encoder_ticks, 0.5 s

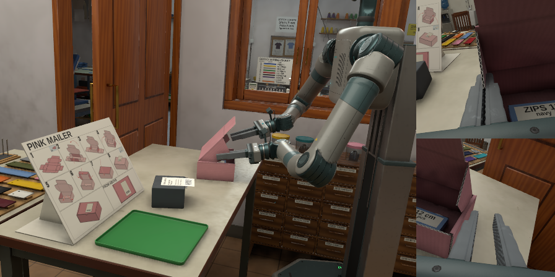R joints 10 53 -65 130 -42 -63 80, 510 -230 126, 94 11 -32, 15 -98 12, 25. L joints 28 23 -85 109 -49 -83 90, 571 41 103, 98 0 -19, 0 -100 0, 2. Torso joints 813. Base. Camera 566 1473 535, 4 -97 -24, -100 -5 6
2166,2647,1309,3527,1568,1336,2953,25,2365,2306,1084,3283,1486,1099,3073,2,813,0,0,2048

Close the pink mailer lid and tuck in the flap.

2536,2786,1223,3549,2209,1451,2531,28,2364,2306,1084,3284,1483,1099,3075,0,813,0,0,2048
